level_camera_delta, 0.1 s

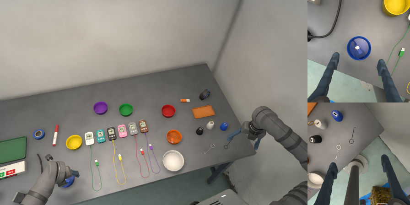R 502 1034 470, 0 100 0, 94 0 -33, 124. L -396 1131 296, -15 98 14, 88 7 47, 108. Camera 1227, 3 83 56, 100 -4 0

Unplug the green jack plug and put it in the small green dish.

R500500500 L500500500500500500516
